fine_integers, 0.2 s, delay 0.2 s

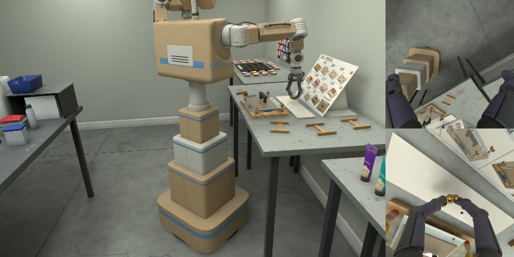R 434 -391 874, 0 0 -100, -22 -98 0, 11, tips 0 -14 146, 0 14 147. L 391 428 1130, 0 0 -100, 98 18 0, 126, tips 0 101 127, 0 -103 129. Base. Camera -1158 -1090 1412, 65 65 -40, 68 -73 -6
43440,-39122,87386,31217,-3411,64,1148,0,-1381,14587,0,1427,14653,39086,42844,112998,-20072,-24147,22,12610,0,10107,12650,0,-10270,12868,0,0,0

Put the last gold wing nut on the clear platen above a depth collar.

40355,-37687,94931,31072,-4551,-18,0,0,-335,14146,0,-192,14003,39072,42868,112992,-20071,-24149,35,12610,0,10173,12587,0,-10259,12879,6,5,4
